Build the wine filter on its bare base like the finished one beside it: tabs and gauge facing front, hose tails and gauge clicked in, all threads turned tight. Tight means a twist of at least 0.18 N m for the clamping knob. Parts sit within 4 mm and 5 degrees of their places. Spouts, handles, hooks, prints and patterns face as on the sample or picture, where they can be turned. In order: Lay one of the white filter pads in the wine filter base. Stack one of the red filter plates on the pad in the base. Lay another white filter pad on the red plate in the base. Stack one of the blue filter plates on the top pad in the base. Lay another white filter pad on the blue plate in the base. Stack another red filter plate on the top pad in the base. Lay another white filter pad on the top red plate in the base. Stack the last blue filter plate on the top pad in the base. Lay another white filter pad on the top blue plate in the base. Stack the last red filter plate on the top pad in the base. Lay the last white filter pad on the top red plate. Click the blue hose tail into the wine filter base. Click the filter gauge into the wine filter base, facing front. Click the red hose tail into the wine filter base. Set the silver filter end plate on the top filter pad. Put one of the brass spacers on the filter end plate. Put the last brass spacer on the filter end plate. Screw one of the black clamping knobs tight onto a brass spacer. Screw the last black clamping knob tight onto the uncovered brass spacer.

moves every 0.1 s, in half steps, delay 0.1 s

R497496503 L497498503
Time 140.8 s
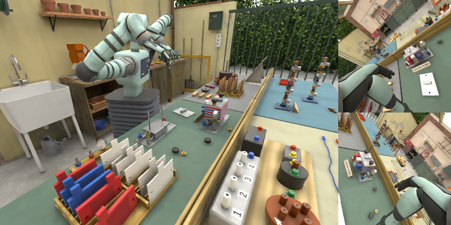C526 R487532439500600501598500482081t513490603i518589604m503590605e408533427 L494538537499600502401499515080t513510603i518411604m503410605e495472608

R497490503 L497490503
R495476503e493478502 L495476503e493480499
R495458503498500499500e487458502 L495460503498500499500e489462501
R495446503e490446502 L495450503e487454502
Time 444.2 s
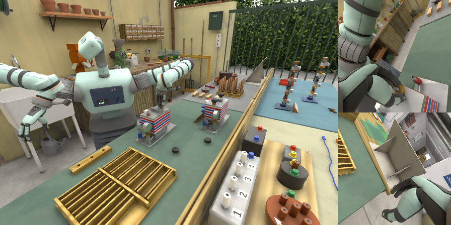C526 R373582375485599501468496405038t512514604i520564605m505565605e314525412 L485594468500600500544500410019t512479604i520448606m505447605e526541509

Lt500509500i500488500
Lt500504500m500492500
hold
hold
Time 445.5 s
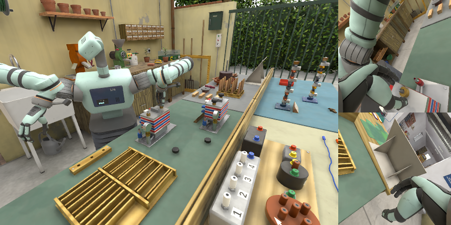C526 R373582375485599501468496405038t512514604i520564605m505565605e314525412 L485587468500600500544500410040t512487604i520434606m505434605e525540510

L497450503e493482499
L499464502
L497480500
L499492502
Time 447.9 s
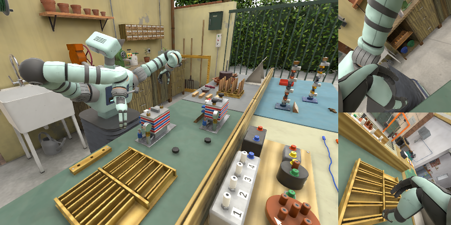C526 R451582396488599492529496404038t512514604i520564605m505565605e382525392 L488577538500600500588500453040t512487604i520434606m505434605e494537594

hold
hold
hold
L497496500498500499500
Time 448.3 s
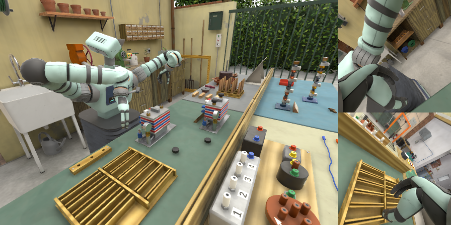C526 R451583396488599492529496404038t512514604i520564605m505565605e382525392 L488577537500600500588500453040t512487604i520434606m505434605e494537594

hold
hold
hold
L505502488500494500500t500502500i500498499m500498500
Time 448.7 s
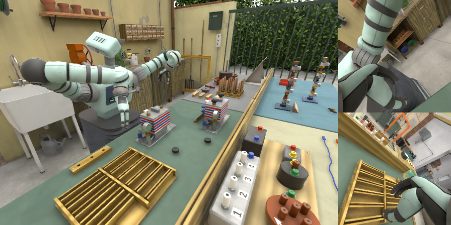C526 R451582396488599492529496404038t512514604i520564605m505565605e382525392 L488577537501600500588499453040t512487604i520434606m505434605e494537595

L513508472500488500500t500506500i500494499m500494500
L527516449500476500500i500494500
L540524431500464500500
L546528421500456500500
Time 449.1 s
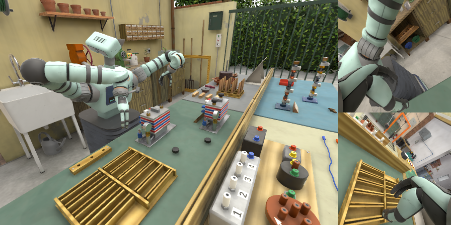C526 R451582396488599492529496404038t512514604i520564605m505565605e382525392 L494581527500600500595500469051t512492604i520428605m505429605e499537587

L546530418498448499500
L545528415498444499500
L547526414498442499500e526516451
L547526414498440499500e522514453
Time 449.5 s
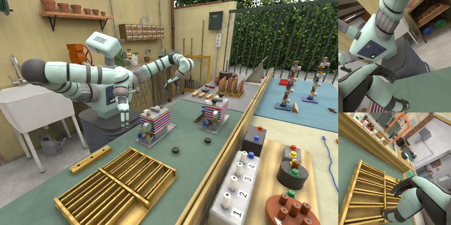C526 R451582396488599492529496404038t512514604i520564605m505565605e382525392 L504588508499600501600501510052t512493604i520428605m505429605e506541576

L548524415497440497500e520518454
L548522415497440497500e519518453
L549520413498440499500
L549520413498442499500
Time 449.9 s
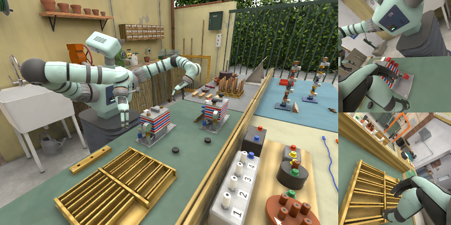C526 R451582396488599492529496404038t512514604i520564605m505565605e382525392 L515594489499600501585500552052t512493604i520428606m505429605e510544565

L549520413497442497500
L549520413497442497500
L549518413498444499500
L549518413498444499500
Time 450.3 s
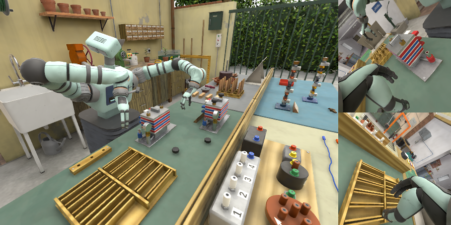C526 R451582396488599492529496404038t512514604i520564605m505565605e382525392 L526599469499600501556500583052t512493604i520428606m505429605e512548553

L549520413498444496500
L549520413498446496500
L548522415497446497500
L550526416497444497500
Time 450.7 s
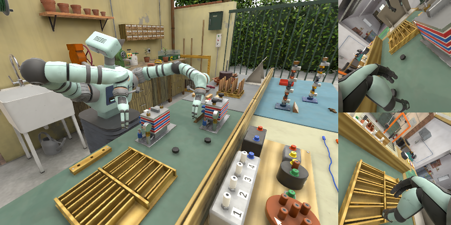C526 R451583396488599492529496404038t512514604i520564605m505565605e382525392 L537604450499600501517500598052t512493604i520428606m505429605e511552537

L548528418500444497500
L545534422500446497500
L540538431498450496500
L526536457498460496500
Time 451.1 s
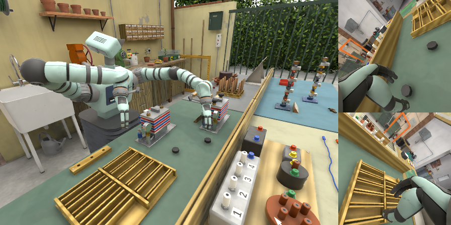C526 R451583396488599492529496404038t512514604i520564605m505565605e382525392 L548613432499600501478499597052t512493604i520428606m505429605e504559516

L511528481498474496500
L503514497498486496500
hold
hold
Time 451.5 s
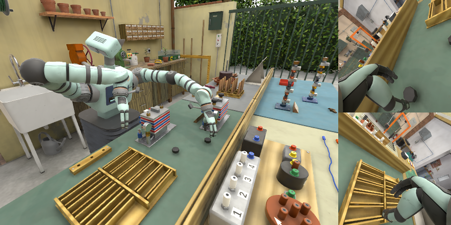C526 R451583396488599492529496404038t512514604i520564605m505565605e382525392 L550617429500600500465500594052t512493604i520428606m505429605e502562512

L497496503
hold
hold
hold
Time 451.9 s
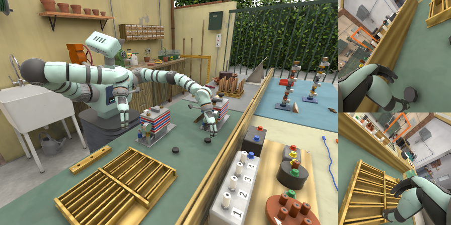C526 R451583396488599492529496404038t512514604i520564605m505565605e382525392 L550617429500600500465500594052t512493604i520428606m505429605e502562512

hold
L495496506
L494496508
hold
L498496506
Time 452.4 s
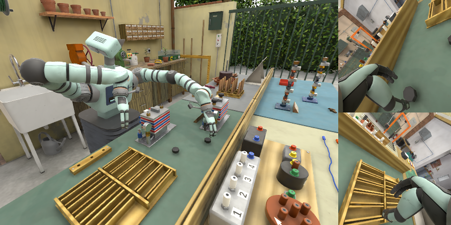C526 R451583396488599492529496404038t512514604i520564605m505565605e382525392 L549617429501600500465500594052t512493604i520428606m505429605e503561513

hold
hold
L496510505
L496524505
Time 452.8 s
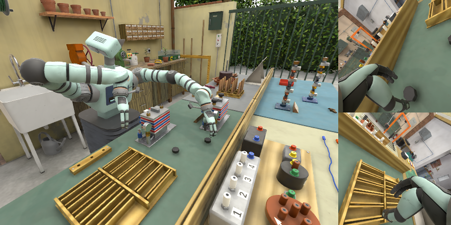C526 R451583396488599492529496404038t512514604i520564605m505565605e382525392 L549618430500600500465500594052t512493604i520428606m505429605e503562513

L495534503
L495540503
L496536505500500500500
L496528505
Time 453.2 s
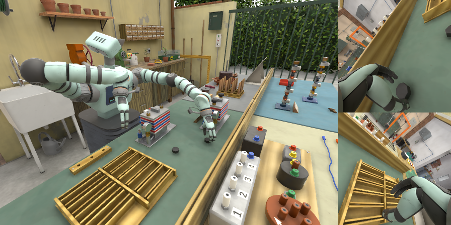C526 R451583396488599492529496404038t512514604i520564605m505565605e382525392 L549627430500600500465500594052t512493604i520428606m505429605e502568512

L496512505
L496502505
hold
hold
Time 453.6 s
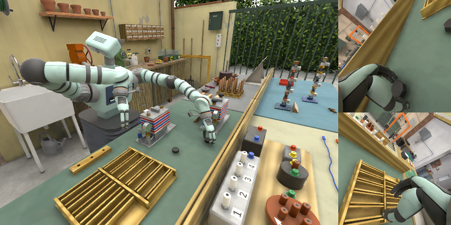C526 R451583396488599492529496404038t512514604i520564605m505565605e382525392 L549629429500600500465500594052t512493604i520428606m505429605e502569511

Lt500496500i500502500m500503500
Lt500494500i500504500m500505500
Li500504500
Lt500495500i500505500m500505500
Lt500496500i500505500m500505500
Lt500496500i500505500
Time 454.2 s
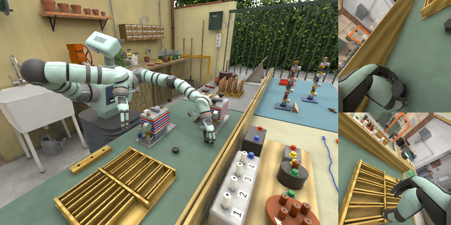C526 R451583396488599492529496404038t512514604i520564605m505565605e382525392 L549629429500600500465500594040t512487604i520433606m505434605e502569511

Lt500496500i500505500m500504500
Lt500496500i500505500m500504500
Lt500496500i500506500m500504500
Lt500500499i500501500m501500500
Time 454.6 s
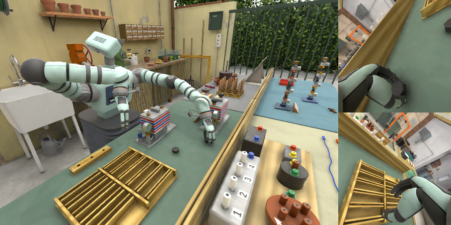C526 R451583396488599492529496404038t512514604i520564605m505565605e382525392 L549629429500600500465500594033t513484605i520438606m505438605e502569511

Lt501490498i499505499m500504499
Lt502479494i499509497m500508497
Lt503472491i499513496m499512495
Lt502477493i499511497m500510496
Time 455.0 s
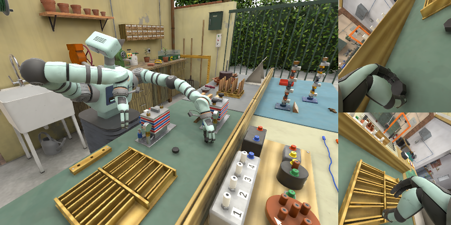C526 R451583396488599492529496404038t512514604i520564605m505565605e382525392 L549629429500600500465500594030t513482604i520440605m505439605e502569511

Lt501482496i499510498m500509498
hold
hold
L496478505500502500500
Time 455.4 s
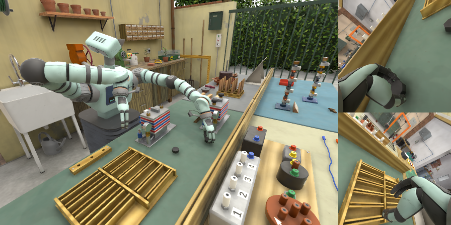C526 R451583396488599492529496404038t512514604i520564605m505565605e382525392 L549629429500600500465500594029t513481604i521440605m505440605e502569511

L492460506500504500500
L475444508500516500500
L455436509501530498500
L440438512503536500500t503480495m500509497
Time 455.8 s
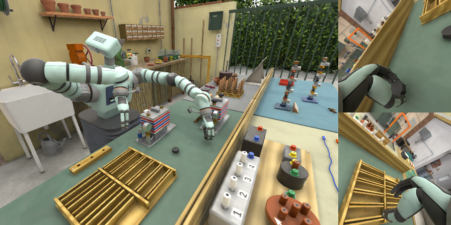C526 R451583396488599492529496404038t512514604i520564605m505565605e382525392 L546620430501600500474500597029t512482604i521441605m505440605e504561516

L429444513504538501500t503477493i498511497m500510496
L420450514503538500500t503475492i498512497m499512496
L412450515502538501500t503474491i498513496
L405450517503536503500m499512496
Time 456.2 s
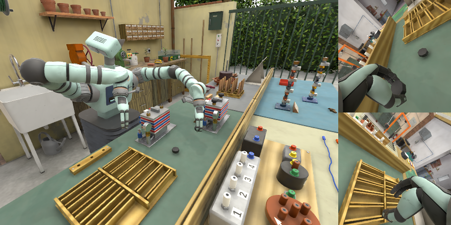C526 R451583396488599492529496404038t512514604i520564605m505565605e382525392 L531609432502600502502498600028t513481604i520441605m505440605e507551524

L401450518503536503500
L398448519502532501500e496458515
L398448519502528501500
L397450520500524503500
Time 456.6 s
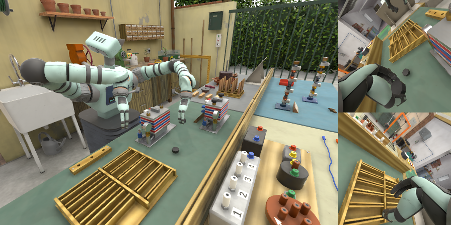C526 R451583396488599492529496404038t512514604i520564605m505565605e382525392 L509599436503600503527497596028t513481604i520440605m505440605e506541529

L397450520500520503500
L397450520500516503500
L397452520499512504500
L400456520497508503500
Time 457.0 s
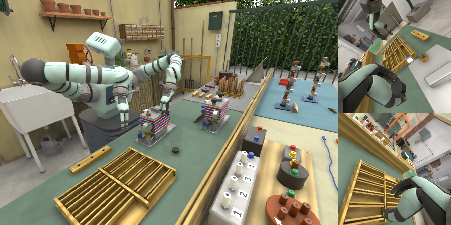C526 R451582396488599492529496404038t512514604i520564605m505565605e382525392 L490589440502600502539497592028t514481604i520440605m505440605e504534532

L405464519497508503500
L429484516497508503500t501475492
L457504511499508502500
L481506507
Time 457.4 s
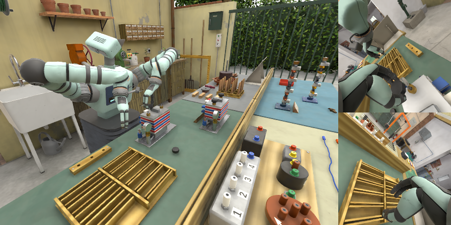C526 R451582396488599492529496404038t512514604i520564605m505565605e382525392 L471583443501600500544499590028t513481604i520440605m505440605e501528533

L495500503t501482495i499510498m501509497
Lt501483495i499509498
hold
hold
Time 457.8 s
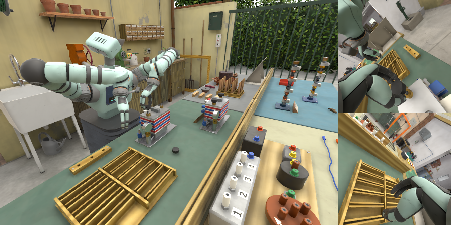C526 R451583396488599492529496404038t512514604i520564605m505565605e382525392 L469584444501600500546500589028t513481604i521440605m506440605e501528533

hold
L502498501
L503500500
hold
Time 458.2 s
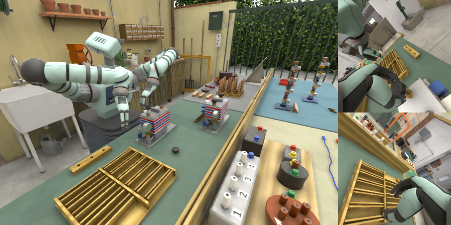C526 R451583396488599492529496404038t512514604i520564605m505565605e382525392 L469584443501600500546500589028t513481604i521440605m506440605e501528533

hold
L497496503
hold
L499498502
L499502502
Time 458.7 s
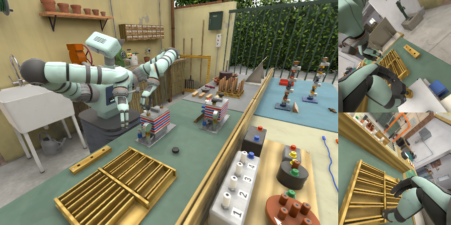C526 R451583396488599492529496404038t512514604i520564605m505565605e382525392 L469584443501600500546500589028t513481604i521440605m506440605e501528532

L497506503
L497506503
L499506504
L499506504
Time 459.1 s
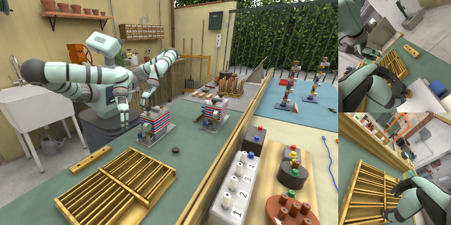C526 R451583396488599492529496404038t512514604i520564605m505565605e382525392 L469586443501600500546500589028t513481604i521440605m506440605e501529532

L499504502
L499502502
hold
hold
